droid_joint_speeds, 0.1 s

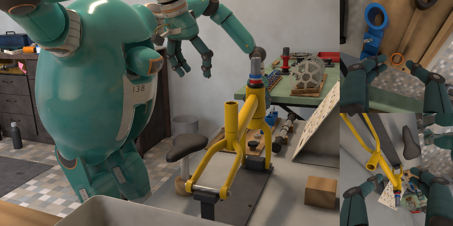R joints 105 83 -70 127 112 -71 -92, 384 -146 361, 12 33 -94, -94 34 0, 58, tips 0 -38 145, 12 37 147, -12 37 147. L joints 75 97 -110 87 -68 40 -164, 344 588 50, 2 -1 -100, -93 -36 -1, 40, tips 0 29 145, 12 -28 146, -12 -28 147. Torso joints 462. Base. Camera 743 -920 522, -47 83 -30, 88 47 -6

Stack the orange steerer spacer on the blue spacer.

[0.00, -0.01, 0.00, 0.00, 0.00, 0.00, 0.00, 0.54, 0.000, 0.000, 0.000, 0.000, 0.000, 0.000, 0.000, 0.000, 0.000, -0.22, -0.18, -0.01, -0.16, 0.11, -0.22, -0.09, 0.68, 0.000, 0.000, 0.000, 0.000, 0.000, 0.000, 0.000, 0.000, 0.000, 0.000, 0.000, 0.000, 0.00]
